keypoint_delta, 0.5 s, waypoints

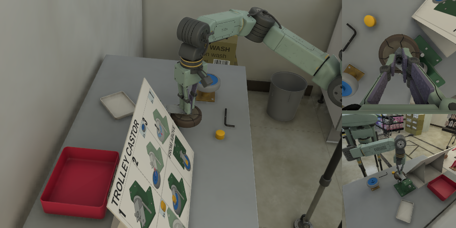R 77 709 919, 1 100 0, -80 0 -59, 12. Base. Camera 1653, 2 63 78, 100 -3 0

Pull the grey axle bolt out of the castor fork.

R499453504494499492514500506 B500500500
